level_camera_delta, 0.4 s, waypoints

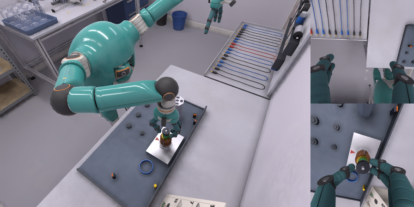R 28 598 371, 1 100 0, 97 -1 -24, 33, tips 0 -26 146, 12 24 147, -12 25 147. L 286 427 905, 0 100 0, -55 0 -83, 126, tips 0 75 145, 12 -74 147, -12 -74 147. Base. Camera 728, -2 76 65, 100 2 0

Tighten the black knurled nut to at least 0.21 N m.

R500500501500500500490t500505500i500495500m500495500 L500500500 B500500500
